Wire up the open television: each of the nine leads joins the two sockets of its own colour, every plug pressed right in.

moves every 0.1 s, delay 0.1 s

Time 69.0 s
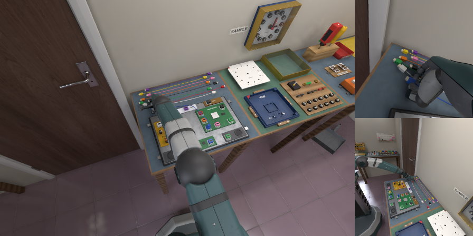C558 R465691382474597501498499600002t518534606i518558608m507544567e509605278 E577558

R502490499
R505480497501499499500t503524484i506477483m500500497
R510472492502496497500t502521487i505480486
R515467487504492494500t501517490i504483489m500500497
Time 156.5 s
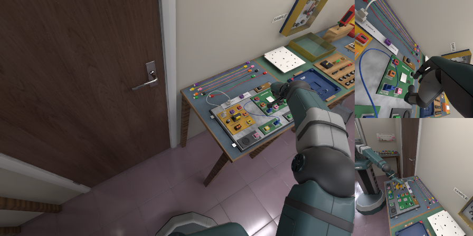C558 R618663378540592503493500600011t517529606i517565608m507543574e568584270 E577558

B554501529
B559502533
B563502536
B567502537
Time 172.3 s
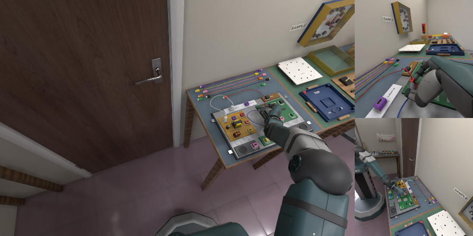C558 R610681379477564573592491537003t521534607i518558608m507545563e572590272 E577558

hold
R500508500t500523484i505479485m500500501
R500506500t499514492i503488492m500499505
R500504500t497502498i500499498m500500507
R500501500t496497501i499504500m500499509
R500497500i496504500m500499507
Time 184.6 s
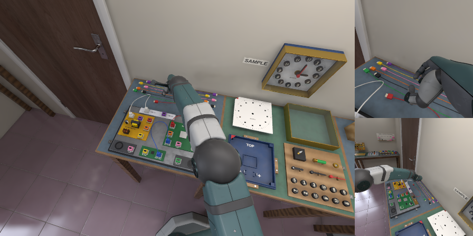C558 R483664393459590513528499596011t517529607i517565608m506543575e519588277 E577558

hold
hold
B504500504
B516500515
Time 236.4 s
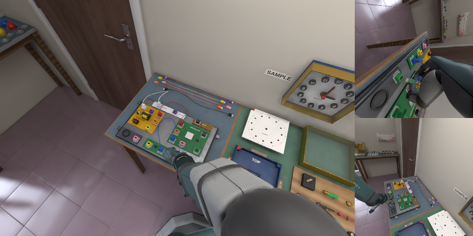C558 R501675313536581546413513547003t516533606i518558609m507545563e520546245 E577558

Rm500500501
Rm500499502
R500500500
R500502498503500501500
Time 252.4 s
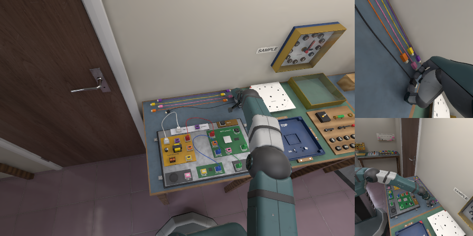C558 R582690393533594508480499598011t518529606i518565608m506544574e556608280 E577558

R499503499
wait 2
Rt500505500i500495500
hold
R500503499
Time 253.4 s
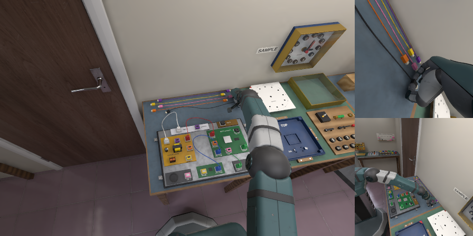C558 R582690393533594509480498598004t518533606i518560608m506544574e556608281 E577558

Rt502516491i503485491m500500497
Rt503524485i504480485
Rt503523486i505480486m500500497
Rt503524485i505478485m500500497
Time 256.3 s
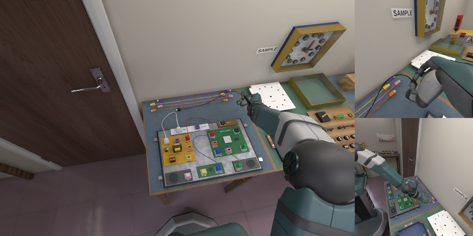C558 R577666378462573556585505552003t518534606i518558608m506545562e557570268 E577558

hold
hold
B495500497
B484500489
B471501477
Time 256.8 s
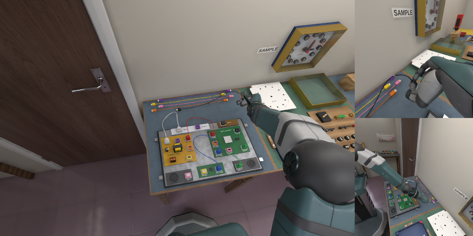C558 R576667378461574556585505552003t518534606i518558608m506545562e556570268 E577558

R499499499 B459502463
R502499499500500500500 B449503455
R501500499 B442504452
B437504449
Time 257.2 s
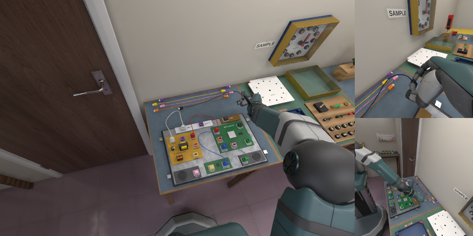C558 R577666378462574556585505552003t518534606i518558608m506545562e558570269 E577558

B435504450
B436505452
B441504455
R501500500 B448504463
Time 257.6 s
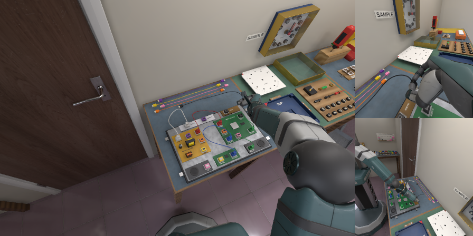C558 R578666378462574556585505552003t518534606i518558608m506545562e559570269 E577558

B457503471
B469503480
R500500500 B482502490
R500500501
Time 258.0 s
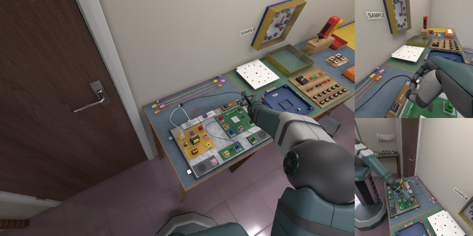C558 R578666378462574556585505552003t518534606i518558608m506545562e558570268 E577558

hold
hold
hold
hold
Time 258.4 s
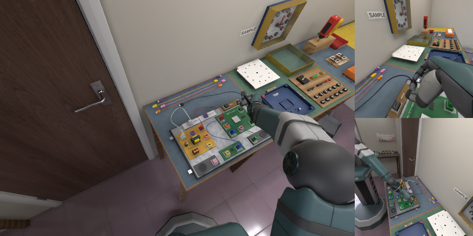C558 R577666378461574556585505552003t518534606i518558608m506545562e557570268 E577558

B500500500
R501502500499500500500t500509496i502491494
R502506501497500500500t500506497i502493496
R504511502494500500500t500505497i501494496
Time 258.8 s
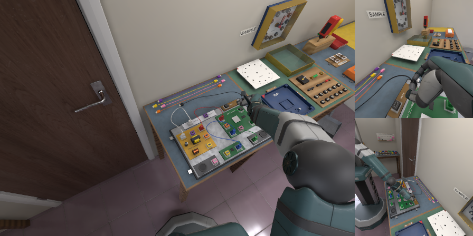C558 R577667378461574555585506552003t518534606i518558608m506545562e557570268 E577558

R507518503491499501500t500504498i501495497
R508521503490499501500
R506517502492499501500t500503499i501496498
R504511501495499500500m500500501
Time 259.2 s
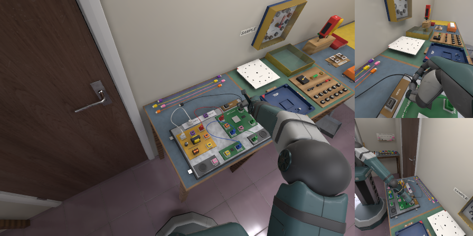C558 R580675379460580545584513552003t518534606i518559608m506545562e558576271 E577558

R502504500497500500500t500502499
R501501500499500500500
Ri500497498m500500501
Rm500499502
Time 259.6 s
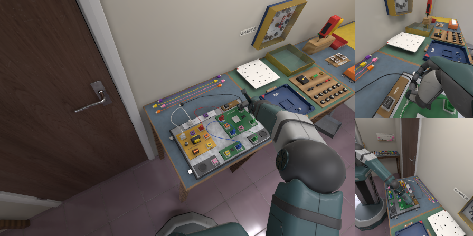C558 R580677379460582541584515552003t518533606i519558608m506545563e559579272 E577558

R500501499
R500503498
R500505497m500500501
R500505498
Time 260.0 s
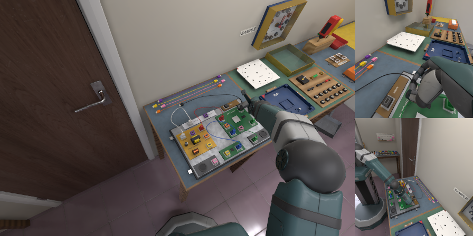C558 R580677379460582541584515552003t518533606i518559608m506544565e559579272 E577558

R499504500
R499503503501500500500
R500502504503500500500
R503501502507501499500
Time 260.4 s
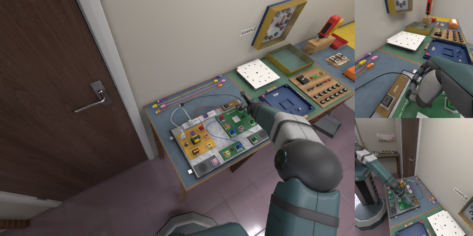C558 R580679380460581542584514552003t518534606i518559608m506544565e559580272 E577558

R503501499510502499500
R500501496513502499500
R499502494513502498500i501496498
R501501495510501498500t499504499m500500499
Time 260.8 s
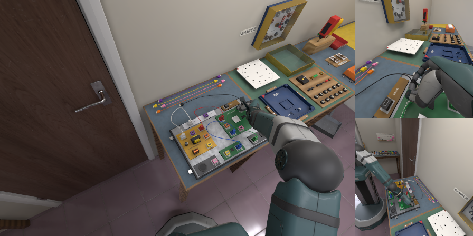C558 R581679379463573557586503551003t518533606i518559607m506544565e559580272 E577558

R502501496506501499500t499504498i501495497m500501498
R501501496505501499500t500505498i501494497
R500502496505501499500t500506497
R501502497505501499500m500500499
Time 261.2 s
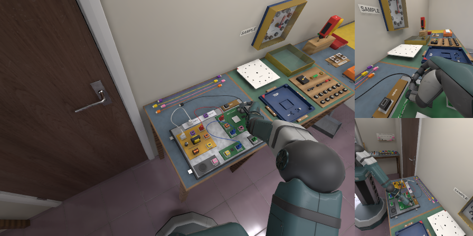C558 R581679378465569563586498550003t518533606i519558607m506545564e560580272 E577558

R501502497505501499500
R501502497505500499500
R500502497504500499500
hold
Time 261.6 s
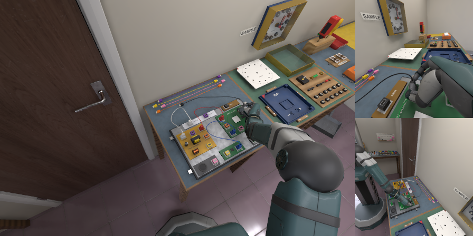C558 R582679377466565568587493549003t519533606i519558607m506545563e560580272 E577558

R500502499501500500500
hold
hold
hold
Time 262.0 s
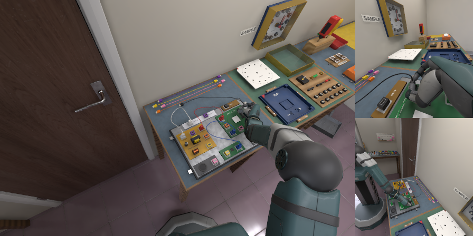C558 R582679377467564569587492549003t519533606i519558607m506545563e560581273 E577558

R499501500497498498500t500509496i501492496
R499501500495498497500t501517491i503485491m500500502
R499502500502501501500t502524484i505478485m500500501
R499503499509504505500t502525484
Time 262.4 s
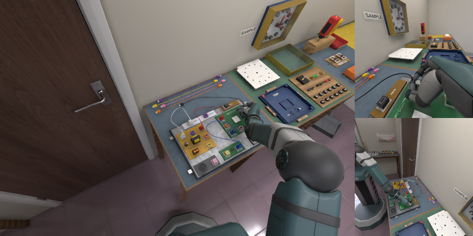C558 R582679377467567567586491551003t519534606i518558607m506545564e560580272 E577558

R499503500505502503500i505477484m500500499
R499503501497499499500
R499504501
R500506501
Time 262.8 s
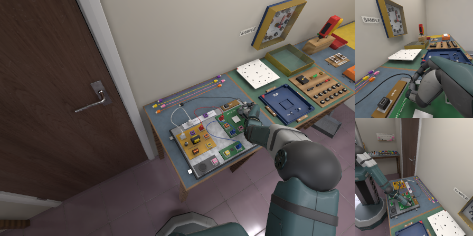C558 R582679377467563570587491549003t519534607i519559608m506545563e560581273 E577558

R500507501499500500500
R499508501
R499509501
R499510501
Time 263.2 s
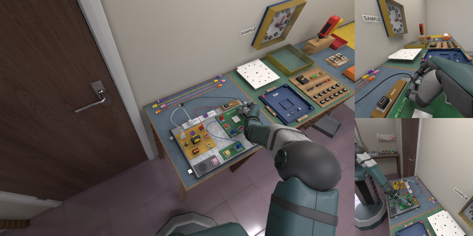C558 R582680377467563570587491549003t519534607i519558607m506545563e560582274 E577558

R499511501
R499512501
hold
Rt502525483
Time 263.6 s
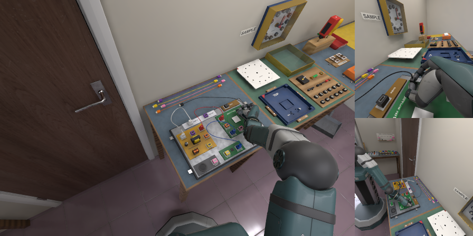C558 R582682377467564570587492549002t519534607i519558608m506545563e560583274 E577558

hold
hold
R500502500t502523485i505479486
R500500500t500513493i502488493m500499504
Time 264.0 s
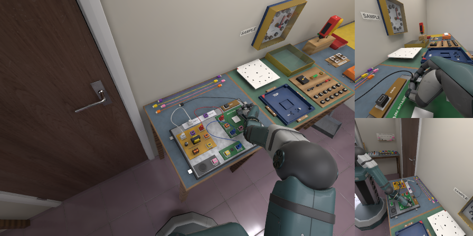C558 R582682377467564570587492549002t519534607i519558608m506545563e560583274 E577558

Rt499501499i500500499m500500506
R500499500t498496501i499505500m500498509
R500496500m500500505
R500492500t498496500i499505500
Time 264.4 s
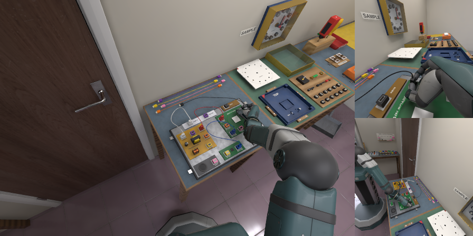C558 R582681377466564569587492549006t518532607i518562608m506543571e560582273 E577558

R500488500t499498499i500501500m500500502
R500486500t500500499m500500502
R500490501m500500502
Rm500500502
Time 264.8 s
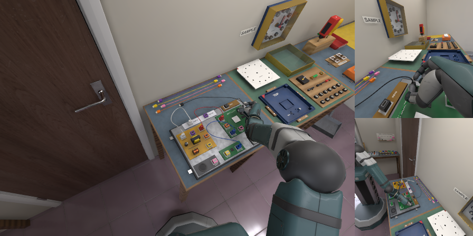C558 R582677377466564569587492549008t517530606i518563608m506543573e560580272 E577558

R499498501
Rt500505500i500495500
hold
Ri500495500
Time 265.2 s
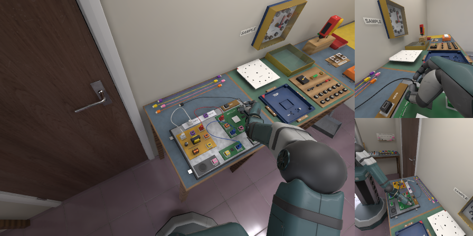C558 R581676377466564569587492549005t517533606i518561608m506543574e560579272 E577558

Ri500495500
R500500500i500495500
Rt500501500i500495500
Rt501502500i501495500
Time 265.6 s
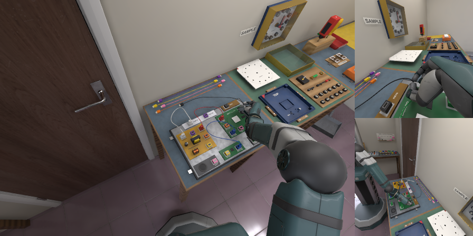C558 R581676378466564569587492549000t517536606i519556608m506543574e560579272 E577558

R500500500t501503500i501495499
Rt500503500i501495499
Rt500504500i501495498
R500501500t500504500
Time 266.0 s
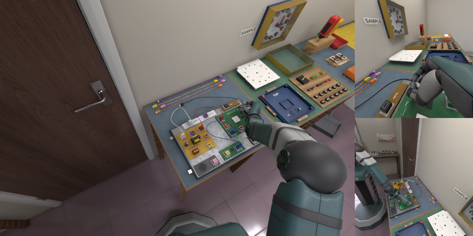C558 R581676378466564569587492549000t518538607i519551608m506543574e560579272 E577558

R500502500t500505499
R500504500t500503497i500496497
R500507500t501510494i502490493m500500497
R500510500t501516489i503485488
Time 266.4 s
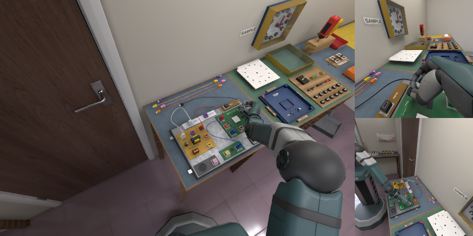C558 R581677378466564570587492549000t518539606i519550608m506543574e560579272 E577558

R500513499t502517489i504484488m500500497
R500515499499500500500m500500497
R500517500t501517490m500500497
R500517500i503485490m500500497
